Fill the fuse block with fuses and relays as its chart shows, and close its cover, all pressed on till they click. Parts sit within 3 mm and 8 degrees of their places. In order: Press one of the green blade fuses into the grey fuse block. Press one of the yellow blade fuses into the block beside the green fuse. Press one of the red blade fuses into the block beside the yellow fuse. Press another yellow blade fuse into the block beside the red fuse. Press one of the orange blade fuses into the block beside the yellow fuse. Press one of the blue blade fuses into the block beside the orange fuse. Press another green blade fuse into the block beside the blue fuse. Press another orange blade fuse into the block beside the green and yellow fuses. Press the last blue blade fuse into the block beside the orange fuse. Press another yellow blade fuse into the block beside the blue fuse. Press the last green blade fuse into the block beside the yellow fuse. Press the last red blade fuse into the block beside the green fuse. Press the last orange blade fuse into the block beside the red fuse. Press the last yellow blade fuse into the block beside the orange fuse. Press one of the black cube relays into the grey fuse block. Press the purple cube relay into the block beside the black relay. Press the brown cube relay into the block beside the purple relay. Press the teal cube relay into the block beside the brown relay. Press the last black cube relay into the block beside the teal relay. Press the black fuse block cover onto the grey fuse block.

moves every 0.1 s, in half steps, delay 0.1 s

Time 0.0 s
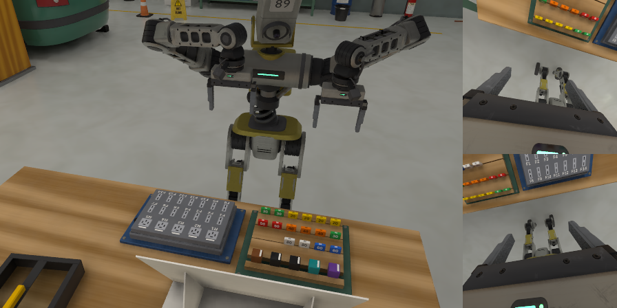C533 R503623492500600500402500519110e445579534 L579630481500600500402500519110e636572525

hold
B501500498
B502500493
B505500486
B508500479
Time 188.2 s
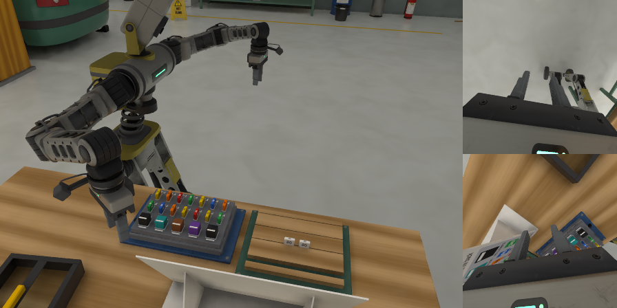C533 R439647389500600500441500581044e392616437 L531651618500600500462500408041e489617673

R429536452498584499500
R427536457498584499500
R425536463498584501500e482520505 Le502500501
R424538467499584502500e484522506 Le502500501
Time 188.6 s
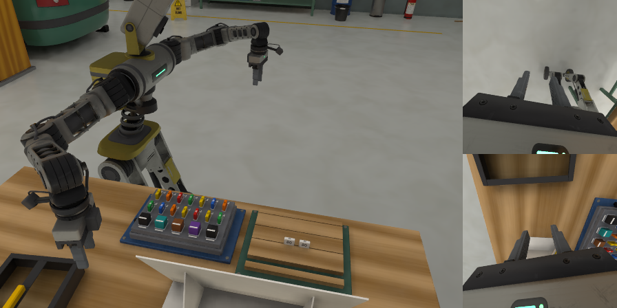C533 R424655379500600500500500600044e388619438 L531651618500600500462500408041e489617673

R424538473500584500500e483520507
R423538479500586500500e478518510
R421540485498586499500e472520510
R420542489498584499500e474528511
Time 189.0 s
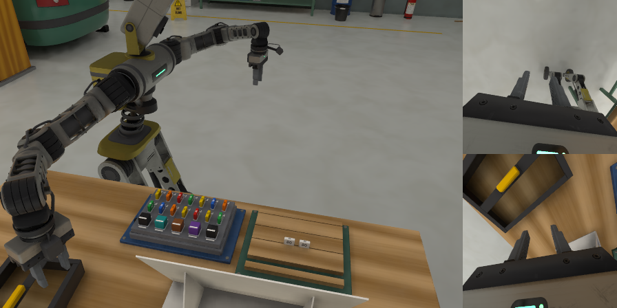C533 R407663374500600500560500580044e384623440 L531651618500600500462500408041e489616673

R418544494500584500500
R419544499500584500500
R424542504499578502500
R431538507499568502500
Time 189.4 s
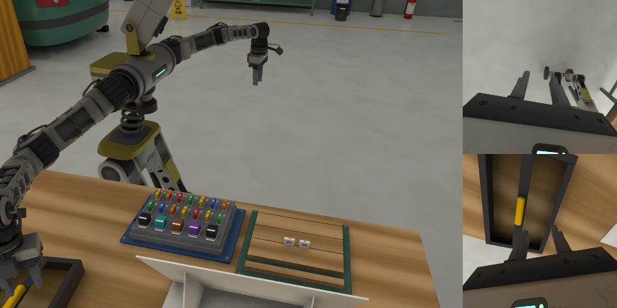C533 R390672373500600500595500530044e379629443 L531651618500600500462500408041e489616673

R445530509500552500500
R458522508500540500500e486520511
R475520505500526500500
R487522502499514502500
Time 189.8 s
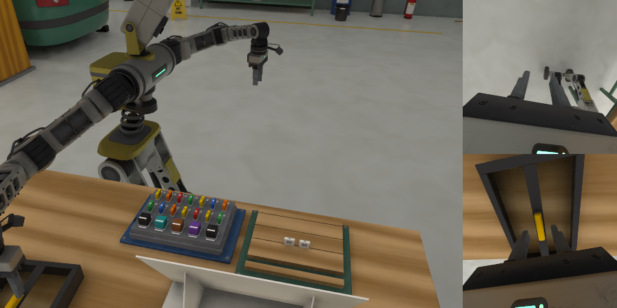C533 R379679375500600500600500493044e374633446 L531651618500600500462500408041e489616673

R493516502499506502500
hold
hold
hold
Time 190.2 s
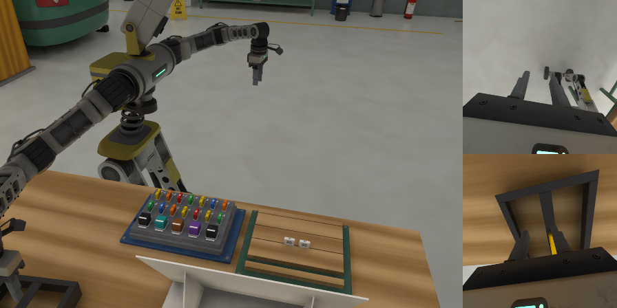C533 R378681375500600500599500489044e373635446 L531651618500600500462500408041e489616673

hold
R504500480489500501500
R510500459479502502500
R515500444468502503500
R517498436463502504500
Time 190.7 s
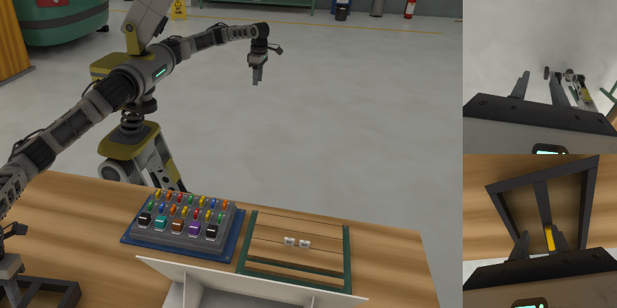C533 R379681369499599490599500488044e373635446 L531651618500600500462500408041e489616673

R513498450470502503500
R510500467480502503500
R504516487e503514503
R501532496
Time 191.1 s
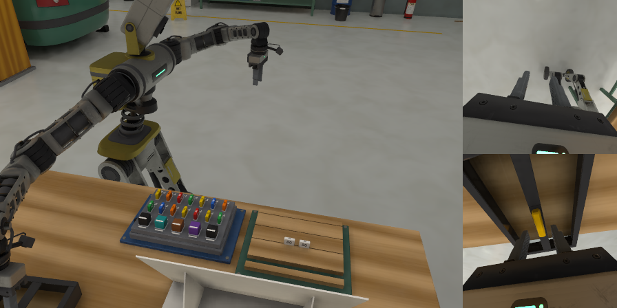C533 R382681360496596471599500487044e373636447 L531651618500600500462500408041e489616673

R498534499
R498526499500500500460
R500512500498500499460
R502504501500500500460
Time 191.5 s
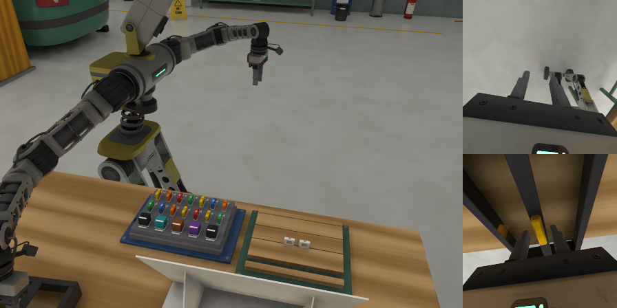C533 R381688360496596471599500487026e374638447 L531651618500600500462500408041e489616673

R500500500500500500485
hold
hold
R500490500
R500476500
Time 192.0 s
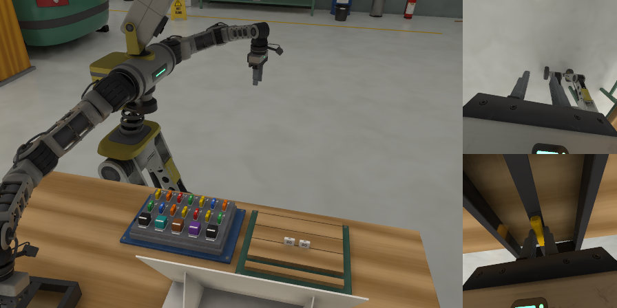C533 R382688360496596471599500487016e373638447 L531651618500600500462500408041e488616673

R502456501
R502440501
R500426500e504482493
R501422502e507484492
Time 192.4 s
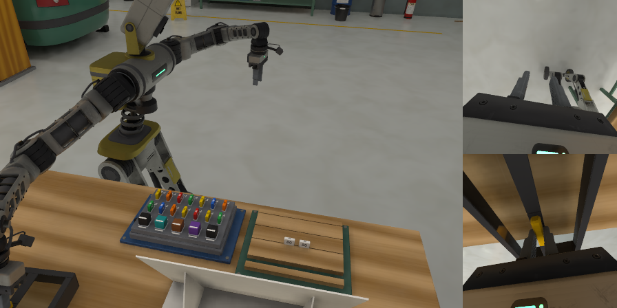C533 R382678360496596471599500487016e373635447 L531651618500600500462500408041e489616673

R503436509500498500500
R507456519500494500500
R511474533500488500500
R519482549500482500500
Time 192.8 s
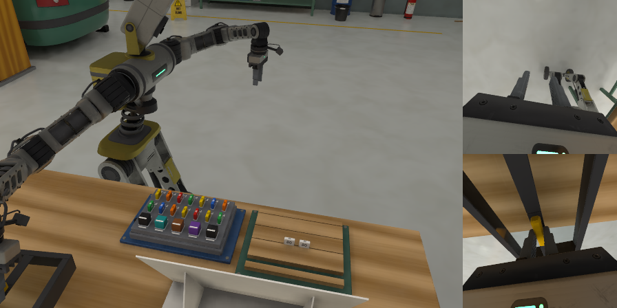C533 R383666363497596471600500490016e372633446 L531651618500600500462500408041e489616673

R529490569500476500500e462538537
R539494587500470500500e460544544
R553498603500464500500e451532552
R560500612502460501500e439502557
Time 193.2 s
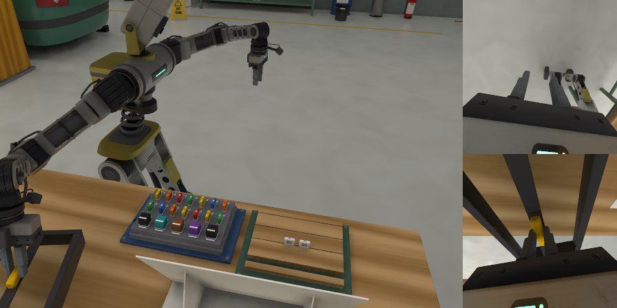C533 R390664378502595470600501510016e364641454 L531651618500600500462500408041e489616673

R568500614502458499500e440482553
R573500612502456499500e456484541
R581500608502456499500e471484529
R584500602502456499500
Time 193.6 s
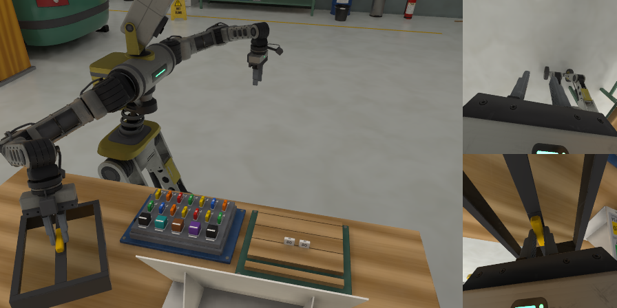C533 R404664402511595472592501540016e353640465 L531651618500600500462500408041e489616673

R588500597502456499500
R593500593502456499500e511498484
R599500588502456499500e524496470
R604500583502456499500e534490456
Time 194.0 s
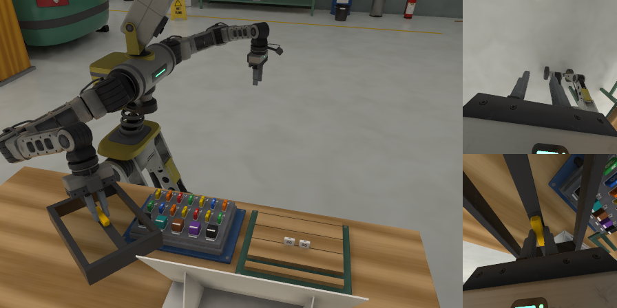C533 R423664422519595477574501567016e352638466 L531651618500600500462500408041e489616673

R608500578501456498500e546478445
R611500575500456500500e559470434
R609498568500458500500e573468432
R604498558501462498500
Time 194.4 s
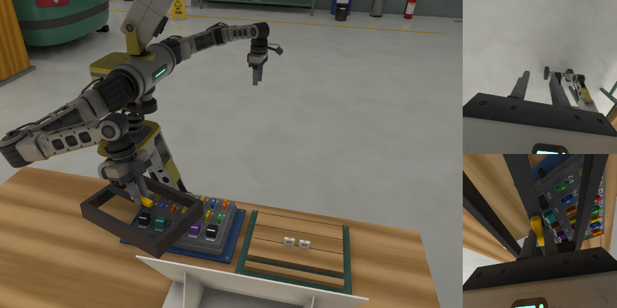C533 R446664439525596485549501587016e361634454 L531651618500600500462500408041e489616673

R593500546502468499500
R579502536502474499500
R561504527501480498500
R544508519501486498500
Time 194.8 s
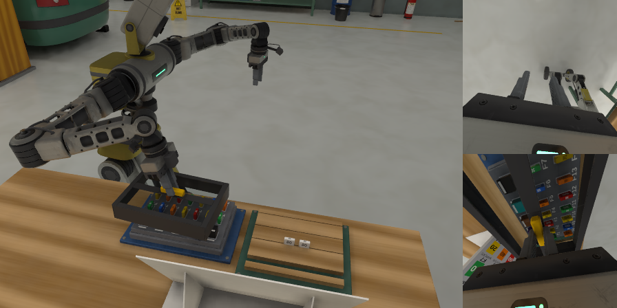C533 R464665448528596492529500596016e377625443 L531651618500600500462500408041e489616673

R530514511501490498500
R517520507500494500500
R508524502
R502528501
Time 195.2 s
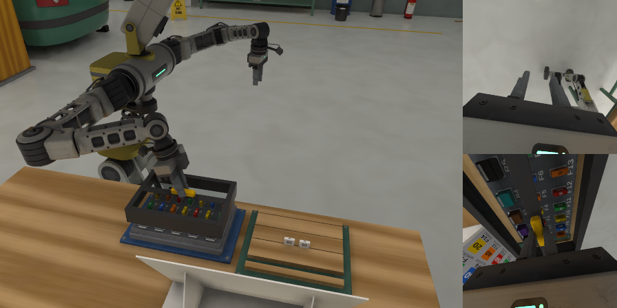C533 R469668451528596493522500597016e383622440 L531651618500600500462500408041e489616673

R500526500
R500518500
hold
hold
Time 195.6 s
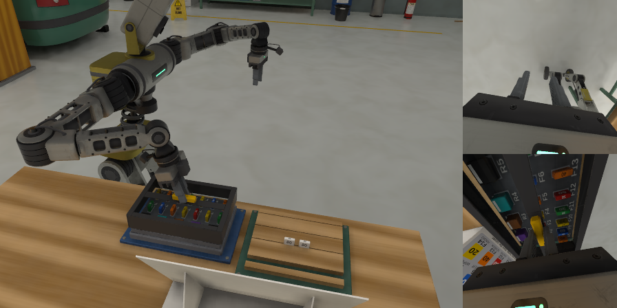C533 R470673450528596493523500597016e383622440 L531651618500600500462500408041e489616673

hold
R498500501
R497504503
R496508505
R499510504
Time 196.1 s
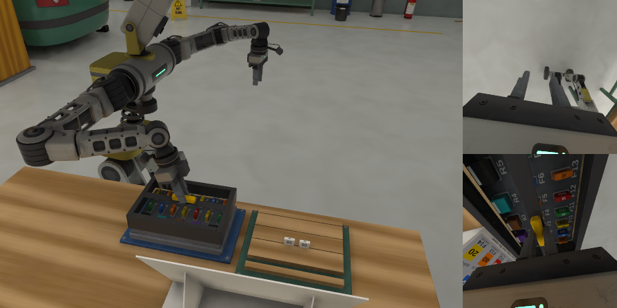C533 R469674451528596493523500597016e383622440 L531651618500600500462500408041e489616673

R500510500498502499500
R500510500
R500508500
R500510500
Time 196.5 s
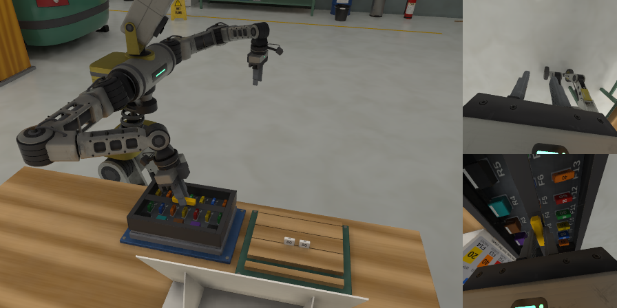C533 R469676451529596492524501597016e383622440 L531651618500600500462500408041e489616673

R500510500
R500510500
R500508500
R498510499500500500500
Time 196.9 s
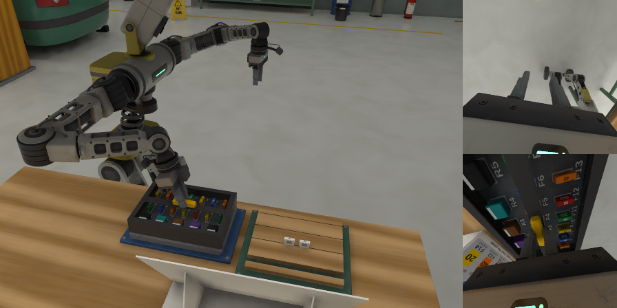C533 R469678451529595493523500597016e383622440 L531651618500600500462500408041e489616673

R498514499
R498518499
R498520499
hold
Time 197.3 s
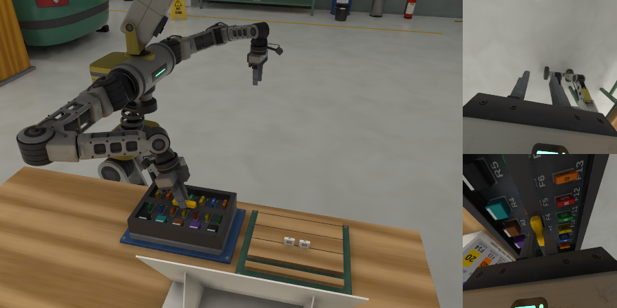C533 R469679451529595493523500597016e383622440 L531651618500600500462500408041e489616673

hold
R498510501
R498504501499500502528
R499502502
hold
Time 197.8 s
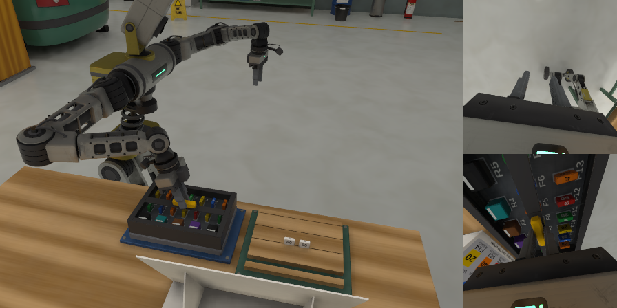C533 R469679451529595492523501597033e383622440 L531651618500600500462500408041e488616673

R499500502
R498498499
R500488500
R500474500500500500540
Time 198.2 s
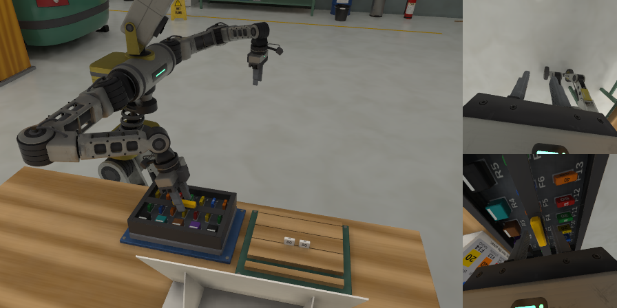C533 R469679451528596492523501597044e383622440 L531651618500600500462500408041e489616673

R500456500500500500540
R499438502500500500535
R496422505
R494412507
